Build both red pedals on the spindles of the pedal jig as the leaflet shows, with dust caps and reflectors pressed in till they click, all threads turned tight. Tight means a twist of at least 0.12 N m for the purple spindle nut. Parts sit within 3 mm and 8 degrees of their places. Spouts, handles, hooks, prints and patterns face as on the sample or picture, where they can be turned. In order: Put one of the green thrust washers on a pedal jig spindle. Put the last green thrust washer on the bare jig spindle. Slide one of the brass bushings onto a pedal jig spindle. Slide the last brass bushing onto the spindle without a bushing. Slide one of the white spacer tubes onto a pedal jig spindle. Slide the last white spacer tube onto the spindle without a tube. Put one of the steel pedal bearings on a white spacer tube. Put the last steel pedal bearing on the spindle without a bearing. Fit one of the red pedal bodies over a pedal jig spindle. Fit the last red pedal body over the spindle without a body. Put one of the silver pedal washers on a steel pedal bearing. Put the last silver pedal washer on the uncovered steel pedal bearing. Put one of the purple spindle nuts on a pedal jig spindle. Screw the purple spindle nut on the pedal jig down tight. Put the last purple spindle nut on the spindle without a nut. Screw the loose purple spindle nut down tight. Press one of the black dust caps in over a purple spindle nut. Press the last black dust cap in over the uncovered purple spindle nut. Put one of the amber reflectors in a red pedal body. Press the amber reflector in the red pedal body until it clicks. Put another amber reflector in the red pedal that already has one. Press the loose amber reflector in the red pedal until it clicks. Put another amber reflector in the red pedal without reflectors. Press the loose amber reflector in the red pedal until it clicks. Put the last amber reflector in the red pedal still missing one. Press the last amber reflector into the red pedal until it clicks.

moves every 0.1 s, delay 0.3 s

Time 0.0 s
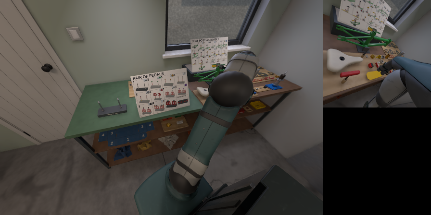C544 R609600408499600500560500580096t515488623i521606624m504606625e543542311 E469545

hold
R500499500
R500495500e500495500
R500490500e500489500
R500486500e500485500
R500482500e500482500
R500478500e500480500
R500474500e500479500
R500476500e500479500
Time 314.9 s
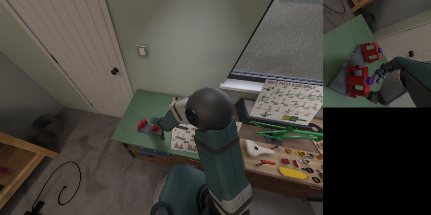C552 R493679353526589538412505547032t515524625i524572626m507570625e526549289 E525552

R509501495
R505500493
R502500492
R499500491500499500500i500503500
R495500491500498500500i500505501
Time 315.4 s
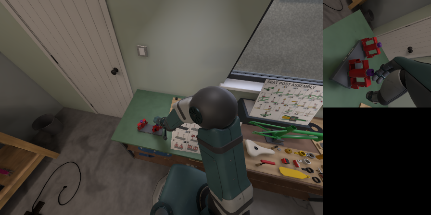C552 R499679354527589537414505551028t515524625i523565625m507570625e528549289 E525552

R491500493500497500500
R489500495500497500500i501505501
R489500498500498500500i501506501
R490501501500498500500i502508501
R491501504i502510502
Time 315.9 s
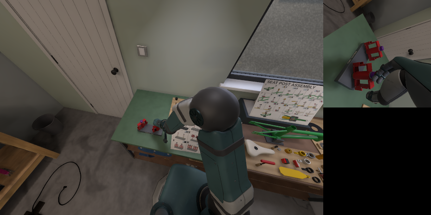C552 R497678349526589538413505548028t515524625i523564625m507570625e527548288 E525552

R493501508i502512502
R497501511500501500500i502513503
R503501513500502500500i501513503
R507500510500502500500i499500500
R509499507500502500500i499495499
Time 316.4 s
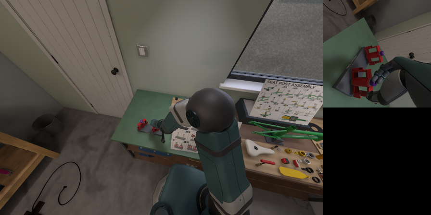C552 R493678350525589538411505546028t515524625i524564624m507570625e525548288 E525552

R510500505500503500500i499493499
R511500502i499492499
R511500499500502500500i499491498
R509500495i499490498
R506500492
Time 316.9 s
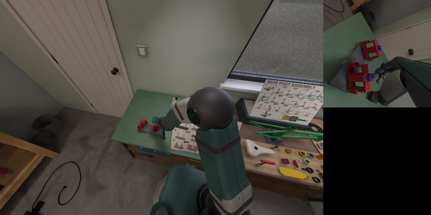C552 R496679354526589537413505549033t515524625i525575626m507570625e527549290 E525552

R502500491i500496499
R498500491500498500500i500501500
R494500491i500503501
R492500493500497500500i500504501
R490500495500497500500i501506502
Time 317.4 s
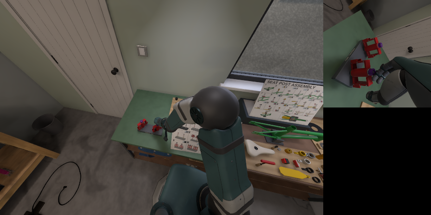C552 R499679352527589537414505551028t515524625i523565624m507570625e528548289 E525552

R489500498500498500500
R489501501500498500500i501508502
R491501504i502510502
R494501507i502512502
R498501511500501500500i502514502
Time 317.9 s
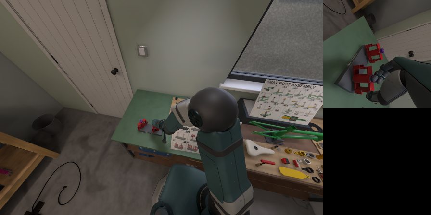C552 R495678349525589538412505547027t515524625i523563624m507570625e526548288 E525552

R502501514500502500500i501514502
R507501511500502500500
R509499507500502500500i499497500
R510499505500503500500i499493500
R511500503i499492499
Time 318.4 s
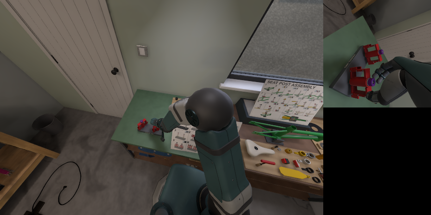C552 R493679352526589537412506547033t515524625i525575626m507570625e525549289 E525552

R511501499500502500500i499490499
R509500495i499492499
R505500492i499493499
R501500491500499500500i500495499
R498500491
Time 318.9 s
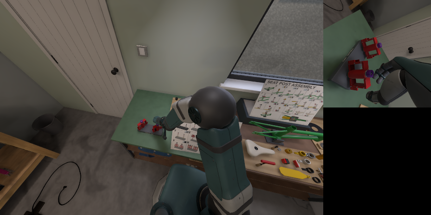C552 R498679354527589537414505551032t515524625i524572626m507570625e527549290 E525552

R495501491500498500500i501500500
R492500492500497500500i501502500
R490500494500497500500i501504500
R489500498500497500500i501506501
R490500501i501506501
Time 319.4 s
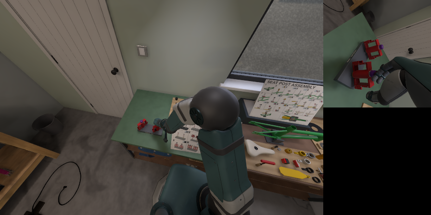C552 R498679350526589537413505550028t515524625i523564625m507570625e527548288 E525552

R492501504500499500500i501508502
R494501507i501509502
R498500510500501500500i500511503
R502500513i500512503
R507501511500502500500i499506501
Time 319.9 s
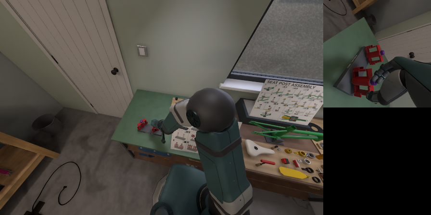C552 R493679349525589538411505546027t515524625i524563624m507570625e525548288 E525552

R510500508500503500500i499501500
R511500505500503500500i499498499
R511500503500503500500i500496499
R510500499i500494499
R508499496i500494499
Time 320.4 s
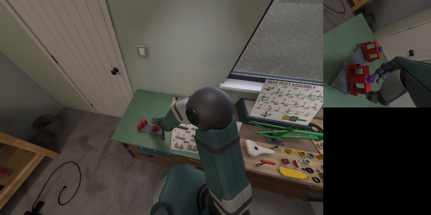C552 R495679354526589537413506548034t515524625i524577627m507570625e526549290 E525552

R506500496i500493499
R503500497500500500500i500492499
Ri501494499
hold
Ri500501500
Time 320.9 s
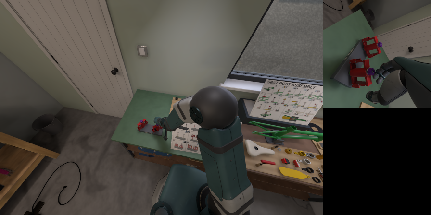C552 R499679354527589536414506551032t515524625i523572625m507570625e528549290 E525552

R500500498i500502501
R499500494i500503501
R497500491500498500500
R494501490i501503501
R491501492500497500500i501504501
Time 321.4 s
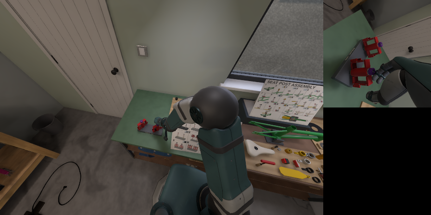C552 R499679353527589536414505551029t515524625i523567625m507570625e528548289 E525552

R488501494500497500500i502506501
R488501497500497500500i502508501
R489501501i502510502
R491501505500499500500i502511502
R493500508i502511502
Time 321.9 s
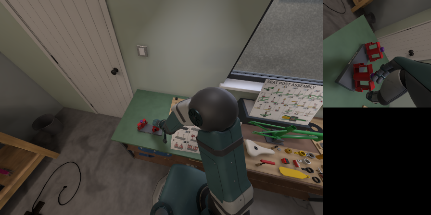C552 R496679349526589538412505548028t515524625i523564624m507570625e526548288 E525552

R497500511i501512502
R501501511500501500500i499502500
R502500508i499496500m500500501
R501500504500501500500i499494499
hold
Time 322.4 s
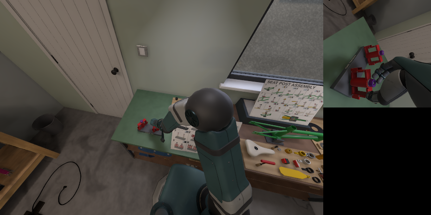C552 R493679351525589538411506546033t515524625i525575626m507569625e525549288 E525552

Ri499496499
hold
R504499501500501500500
R509499502500502500500i499496500
R512499502500502500500i499495499
R513500501500502500500i499493499
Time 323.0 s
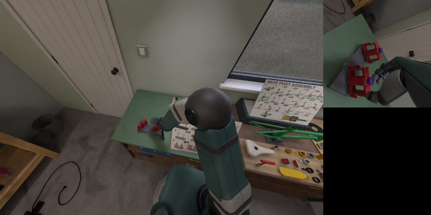C552 R493679353526589538412505547031t515524625i524571626m507569626e525550290 E525552

R511500499500502500500i500491498
R509500495
R506500493i500494499
R502500492
R498500491500499500500i500502501
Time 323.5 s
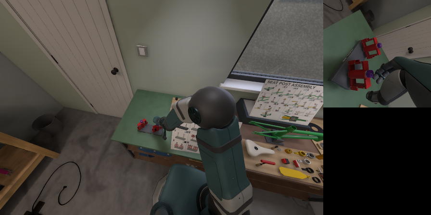C552 R498679354527589537414505551031t515524625i523570626m507569626e527549290 E525552

R494500491500498500500i501504501
R492500493500497500500
R490501495500497500500i501505501
R488501497500497500500i501507501
R489500500i501508502
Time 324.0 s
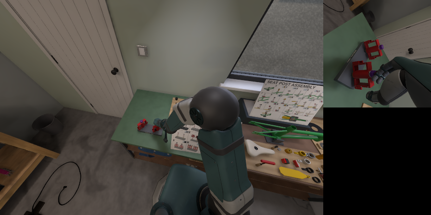C552 R498679350526589537413505549028t515524625i523564625m507569626e527548288 E525552

R491500504i501510502
R494501508i501511502
R498501511i501512502
R503501512500502500500
R506500509500502500500i500500499
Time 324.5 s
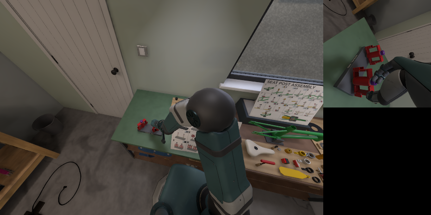C552 R493679349525589538411505546027t515524625i524564624m507569626e525548288 E525552

R508499507500502500500i499495499
R510500506500503500500i499493499
R512500503500503500500i499492499
R511500499i499491499
R509500495500501500500i499491499
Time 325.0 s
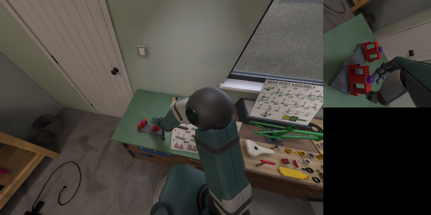C552 R495679354526589537413505548033t515524625i525576626m507569626e526549290 E525552

R505500492i500493499
R501500491500499500500
R498500491
R495500492500498500500i500502501
R492500493500497500500i500503501
